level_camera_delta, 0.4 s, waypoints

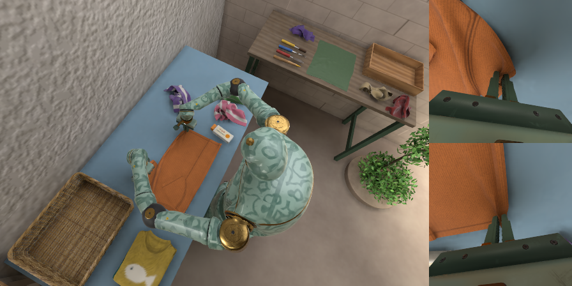R -37 1134 623, -1 100 1, -90 -1 43, 7. L -245 1134 350, 0 100 1, -91 0 42, 8. Base. Camera 1148, 11 90 43, 99 -12 0

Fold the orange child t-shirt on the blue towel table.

R506507499499500499497 L506507498499500500497 B500500500
